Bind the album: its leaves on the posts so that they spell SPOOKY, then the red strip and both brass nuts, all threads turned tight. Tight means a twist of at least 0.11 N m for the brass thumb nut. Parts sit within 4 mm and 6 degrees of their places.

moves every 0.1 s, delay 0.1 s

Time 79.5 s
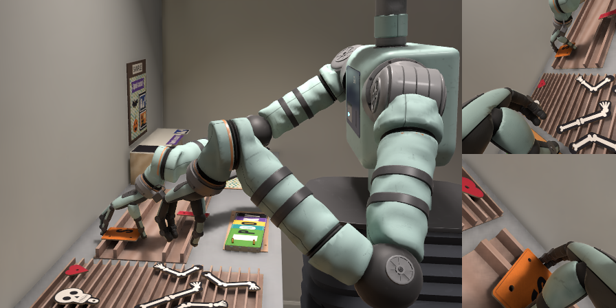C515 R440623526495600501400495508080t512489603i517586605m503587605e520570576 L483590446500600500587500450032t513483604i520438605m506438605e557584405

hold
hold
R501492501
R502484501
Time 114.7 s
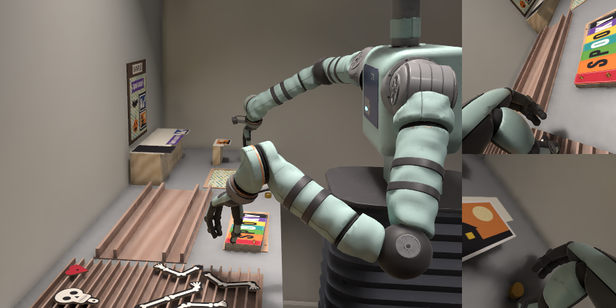C515 R520617725500600500491500600037t513514605i520564605m505564605e583537675 L501608491500600500573500432032t513483604i520438605m506438605e576592441

R501511500
R501515500
R501516500
R501514499
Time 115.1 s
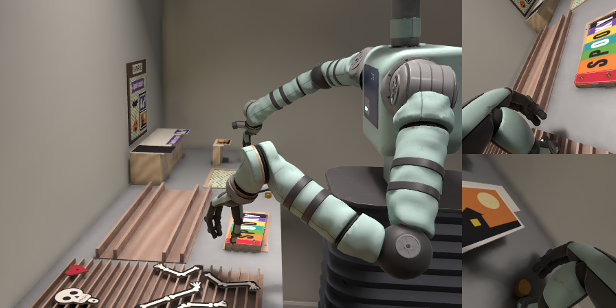C515 R520623725500600500491500600037t513514605i520564605m505564605e581542674 L501608491500600500573500432032t513483604i520438605m506438605e576592441

R501510499
R501504499
R501500499
hold
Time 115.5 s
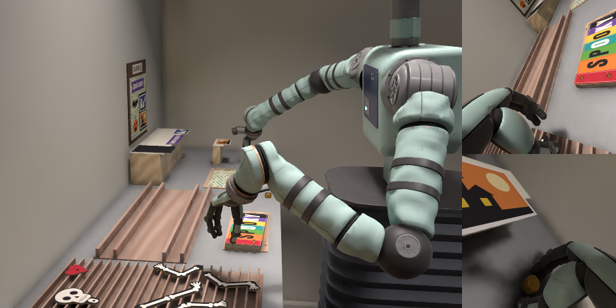C515 R520627725500600500491500600037t513514605i520564605m505564605e580544673 L501608491500600500573500431032t513483604i520438605m506438605e576592441

hold
Rt500503500i500497500m500498500
Rt500508500i500492500m500492500
Rt500512500i500489500m500489500
Rt500503500i500499500m500499500
